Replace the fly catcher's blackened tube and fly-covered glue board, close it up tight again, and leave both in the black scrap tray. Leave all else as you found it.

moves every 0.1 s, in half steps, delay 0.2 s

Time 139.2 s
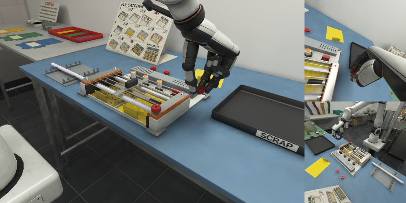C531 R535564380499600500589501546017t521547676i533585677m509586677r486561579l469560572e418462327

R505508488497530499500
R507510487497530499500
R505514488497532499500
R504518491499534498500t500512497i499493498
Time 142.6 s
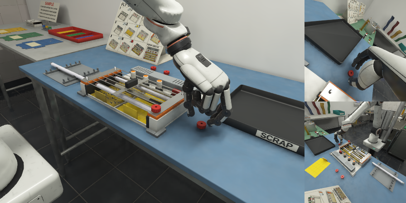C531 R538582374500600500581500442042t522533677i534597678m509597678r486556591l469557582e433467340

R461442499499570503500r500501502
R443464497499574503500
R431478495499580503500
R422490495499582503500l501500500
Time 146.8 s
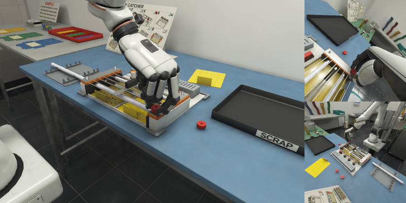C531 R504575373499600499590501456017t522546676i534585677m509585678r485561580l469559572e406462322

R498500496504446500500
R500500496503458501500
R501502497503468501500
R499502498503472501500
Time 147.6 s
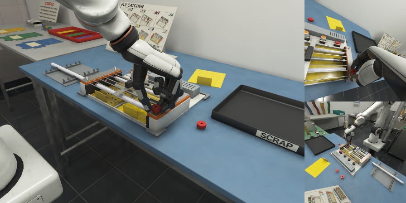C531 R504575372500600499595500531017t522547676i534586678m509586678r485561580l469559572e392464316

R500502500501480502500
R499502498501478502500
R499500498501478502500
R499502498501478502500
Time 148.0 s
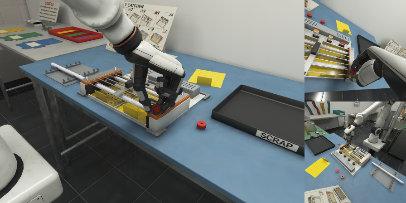C531 R504575372501600499589500546017t522547676i533586677m509586678r486561579l469559572e392463317

R499502498502474504500
R499500498502472504500
R500500500503468501500
R500500500503464501500
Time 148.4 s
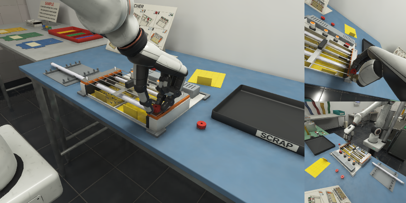C531 R504575372501600499579500562017t522547676i533586677m509586678r486561579l469559572e394463319

R500500500502458504500
R500500500502452504500
R500500500502444504500
R500500500501438502500
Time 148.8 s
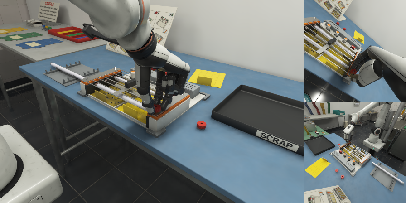C531 R504575372501600499559500581017t521547676i533586677m509586678r486561579l469559572e400462322

R500500500501430502500
R500500500500422504500
R500500500500416504500
R500500500500412504500
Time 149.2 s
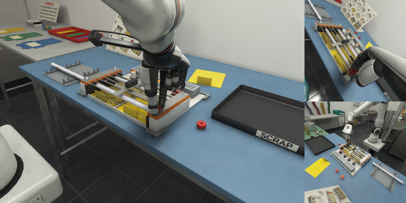C531 R504575372503600500515500599017t521547676i533585677m509586678r486561579l469559572e413462325

R500500500498414505500
R500500500498420505500
R500500500498438505500
R500500500497460504500
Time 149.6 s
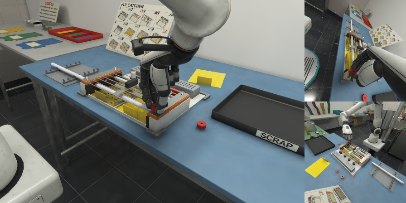C531 R504575372502600501452501588017t521547676i533585677m509586678r486561579l469559572e433465328

R500500500497482504500
hold
hold
hold
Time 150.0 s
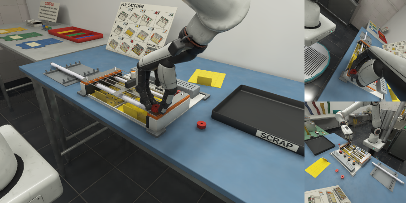C531 R505575372501600501426500567017t521547676i533585677m509586678r486561579l469559572e441468332

Rt500509498i500497499m500494498
hold
Rt500511497i500496499
Rt500512496m500493497
Rt500510497m500494498
Rt500503499i499499499m500498499
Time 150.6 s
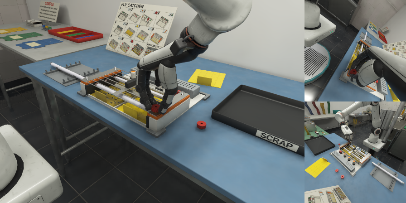C531 R505575372500600500426500567018t521547676i534585677m509586678r486561579l469559572e442469332

Rt500499500i500501500m500501500
Rt500498500i500502500m500501500
R497498499500502500500t500498500i500502500m500502500
R497498499500518500500t500498500i500503500m500503500
R499498498499538498500t500495500i500506500m500507500r500499502l500499502
R497494499499564498500t500495500m500507500
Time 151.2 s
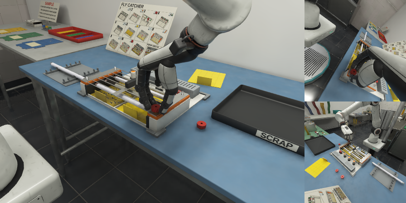C531 R504575372500600500428500569023t521544676i534587677m509588678r486561579l469559572e441469332

R497492499502588499500i500504501m500504500r500497508l501497507
R497492499501598497500t501498500i500502501r500498505l501498504
R497494499501598497500r500496506l501498508
R497494499500592496500i500501500r500497505
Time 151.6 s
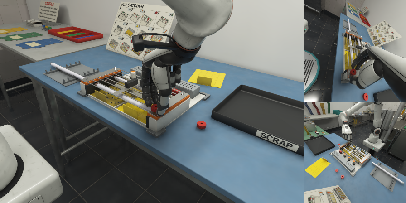C531 R505575372499600499473500596034t520539676i534594678m509595678r486559585l469557577e431465328

R496496497500584496500l501499505
R496496500502576495500r500500503
R497498499502568495500r500501502l501500502
R498498501500556496500r500501502
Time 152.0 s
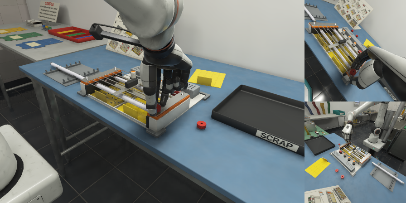C531 R504574372498600499539501592035t521538676i534595678m509595678r486555591l469555583e410462324

R498498501498548496500r500501502
R498498501498542496500
R500498500499536498500
R500498500499532498500
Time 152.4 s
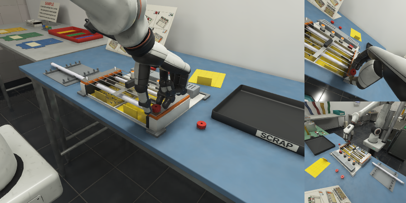C531 R504574372499600500573501568035t521538676i534595678m509595678r486556593l470555585e397463321

R500498500499528498500
R498498501499526498500
R500500500499526498500
R500500500499526498500
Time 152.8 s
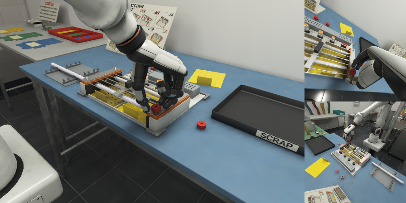C531 R504574372499600500587500549035t521538676i534595678m509595678r486557594l470555585e392463318

R500500500497526499500
R500500500497528499500
R500500500500532500500
R500498500500536500500
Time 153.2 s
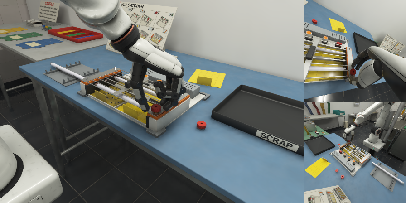C531 R504574372500600500595500531035t521538676i534595678m509595678r486557594l470555585e392464316

R500498500497542499500
R500500500497552499500
R503500501497562499500
R503500501498578501500
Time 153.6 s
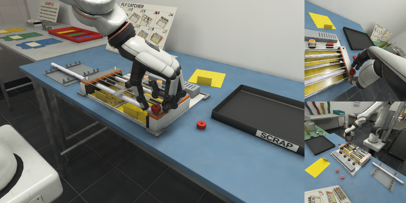C531 R504574372500600500600500501035t521538676i534595678m509595678r486557594l470555585e394463315

R501500502498592501500
R501500502498596501500
R501502502496600502500
R498504501496600502500
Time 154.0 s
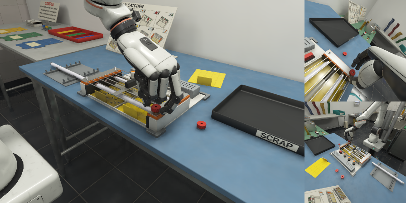C531 R504573372501600501582500443035t521538676i534595678m509595678r486557594l470555585e405462321

R498504501497600504500
R498502501500600504500
R500504500500600504500
R499506498500600504500
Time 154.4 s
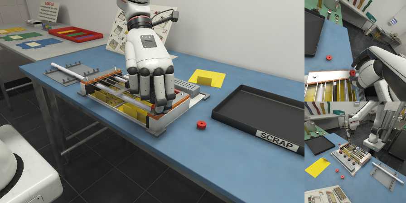C531 R505573372501600500521500402035t521538676i534595678m509595678r486557594l470555585e423464338

R497506499500598504500
R498506501501598502500
R498506501501590502500
R497506499502568504500
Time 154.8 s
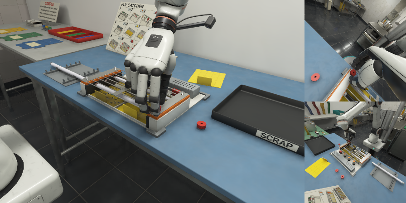C531 R505574372501600499448500415035t521538676i534595678m509595678r486557594l470555585e439470347

R497504499504542503500
R497500499503522501500
R497498499503508501500
hold
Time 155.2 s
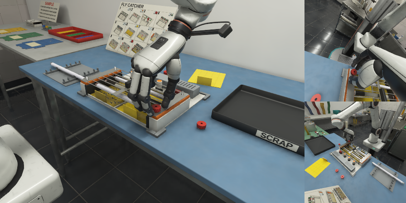C531 R505575372500600499416500446035t521538676i534595678m509595678r486557594l470555585e447474347

hold
Rt500501500i500497500m500498500
Rt500507500i500492500m500492500
Rt500503500i500499500m500497500
Rt500504499i499498499m500498499r500501499l500500499
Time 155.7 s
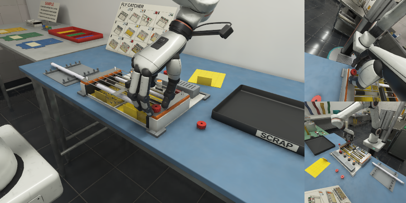C531 R504575372500600500415500447035t521538676i534594678m509594678r486557594l470555585e447474346

Rt500499500i500497500m500498500r500501500
Rt500502500m500495500
Rt500502501i500496500r500500501
Rt500503501i500497500m500497500
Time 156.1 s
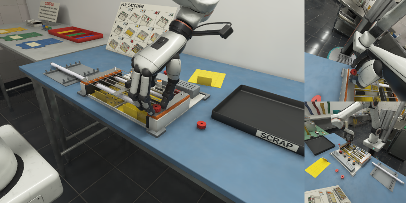C531 R504575372500600500415500447025t522543676i534589678m509590678r486557593l470555584e447474346

Rt499500500i500499500m500499500
Rt500506498i499496499m500497499r500500498l500500499
Rt501511496i499494498m500494497r500500496l501501496
Rt501514496i499493498m500493497r500500496
R500498500500498500500t501514496i499492497m500492497r500500496l501501496
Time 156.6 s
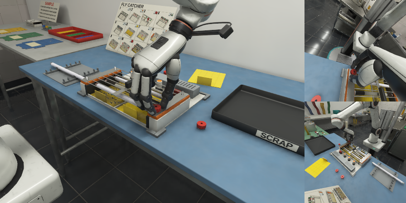C531 R504575372500600500415500447021t521544677i534586678m509586678r486557594l470555584e447474346

R499498498500484500500i498492498r500500496l501501497
R499498498500466500500r500500496l501501497
R499498498502440499500r500501496l500501497
R499498498500416500500r500501496l500501497
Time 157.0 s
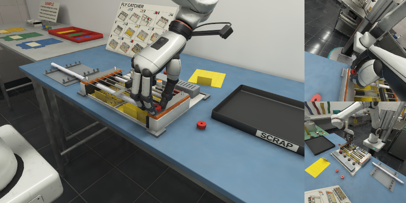C531 R504575373499600500418500443018t522546676i534585678m509585678r486557588l470557579e447474347

R500498500499406498500
R500498500499404498500m499494498r499501496l500501497
R499498498500402500500
R499498498500402500500
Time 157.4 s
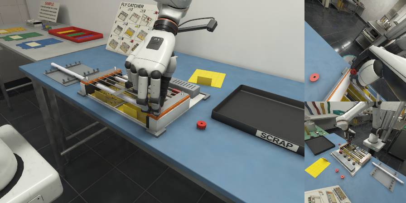C531 R504575373499600501461500408018t522545676i533585678m509584678r486558583l470558575e438470347

R499498498499404498500r500502498l500501499
R499498498499402498500
R498498496502404499500
R498498496502404499500
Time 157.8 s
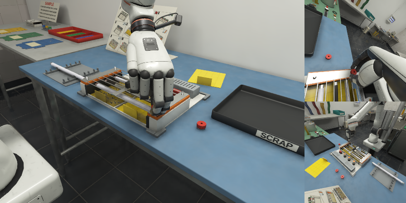C531 R504575373499600500535500406018t522545676i533584678m508584678r486559580l469559573e423464338

R498498496502408499500
R498498496502412499500
R498500496502422499500
R497500495504432498500
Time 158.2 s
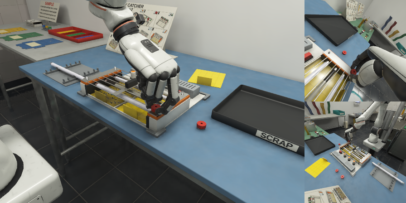C531 R504575373499600499589501453017t523545676i533584678m508583678r486560579l469560572e407462323

R497500495504444500500
R498500496503456501500t498513497i499493498r499501500
R498500496503464501500
R498500496503472501500
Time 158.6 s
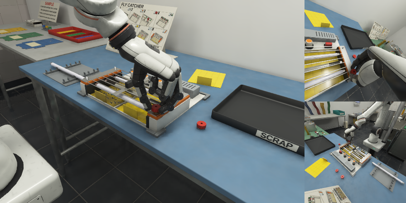C531 R504575373500600499600500506017t523546676i533585678m508584678r486560579l469560572e396463315

R498502496503476501500
R498502496503478501500
R498500496501478502500
R499502498501478502500t497512496
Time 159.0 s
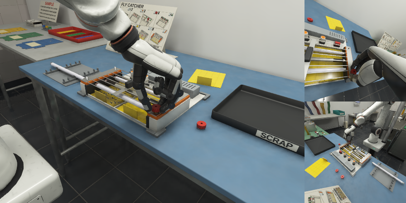C531 R504575372500600499595500530017t523546676i534585678m508584678r485561580l469560572e393464316

R499502498501480502500
R498500496503480501500
R498502496503478501500
R499502498501478502500
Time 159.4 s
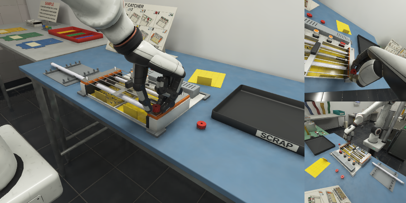C531 R504575372501600499589500546017t522546676i534585678m508584678r485561580l469560572e393463317

R499502498502476504500
R501500497502472504500
R499500498501468502500
R499500498501464502500
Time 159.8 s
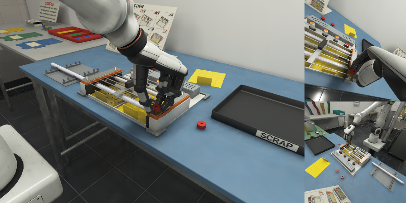C531 R504575372501600499579500561017t522547676i534585678m508585678r485561580l469560572e394463319

R501500497502460504500
R501500497502454504500
R502500499502444504500
R502500499502438504500
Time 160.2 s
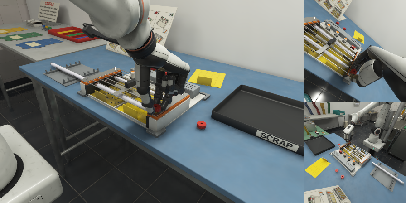C531 R504575372501600499559500581017t522547676i534585678m508585678r485561580l469560572e400462322

R501500497502432504500
R501500497502424504500
R502500499500416504500
R502500499500412504500
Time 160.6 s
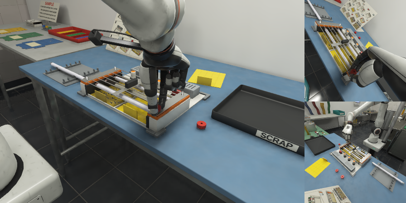C531 R504575372502600500516500599017t521546676i534585678m508585678r485561580l469560572e413462325

R502500499500414504500
R502500499498418505500
R502498499498436505500
R502500499498460505500
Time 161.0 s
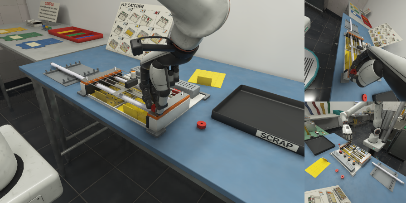C531 R504575372503600501453500588017t521546676i534585678m508585678r485561580l469560572e432465328

R500500500497480504500
hold
R500498500
hold
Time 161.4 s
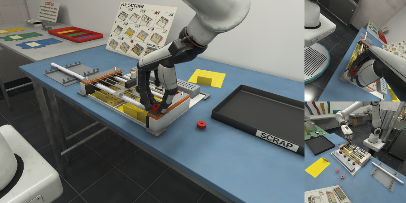C531 R504575372501600501425500567017t521546676i534585678m508585678r485561580l469560572e441468332

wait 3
R502498499
hold
hold
R499498498
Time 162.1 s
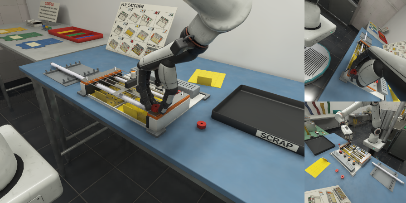C531 R504575372500600500426500567017t521546676i534585678m508585678r485561580l469560572e442469332

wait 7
R500498500t499509498i499494498m500495498
Rt500503499i500498499m500498499
Rt500499500i500501500m500501500r501500500l499500500
R500498500500502500500t500499500i500501500m500501500
R500498500500518500500t500498500i499502500m500502500
R500498500500538500500t500498500i499502500m500502500
R497494499499564498500t500494500i499507500m500507500r499499502l501499502
R496494497501588497500i500509499m500508500r499498506l501499504
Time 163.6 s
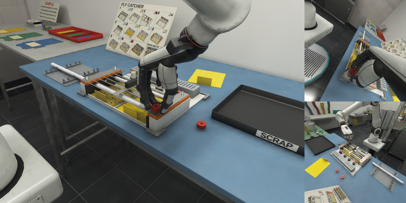C531 R505575372500600500432500574023t521544676i534588679m508587678r486561580l467560572e441468331

R495492498501596497500i500506499r500498505l502497507
R495494498501598497500i500501500r500498509l501499504
R497496499500594496500l502497505
R497498499500586496500r500499507l501498504
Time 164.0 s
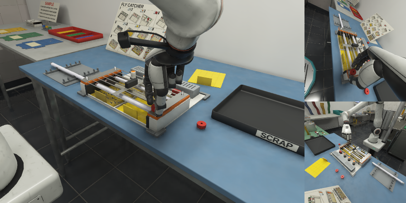C531 R505574372499600499490501600036t521539676i533596678m508595678r486558585l469557578e426464327

R496498500500574496500m501500500r500500503l501498504
R496498500500564496500r500500502
R497498499500556496500l500500502
R497498499500548496500
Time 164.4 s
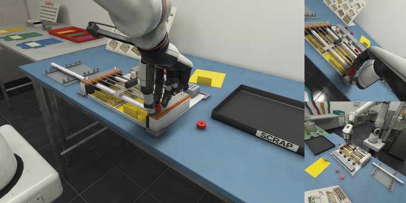C531 R504574372498600499550501586036t521538676i533595678m509595678r486557593l470555583e406462323

R497498499498542496500
R498500501499536498500
R498500501499532498500
R500500500499528498500
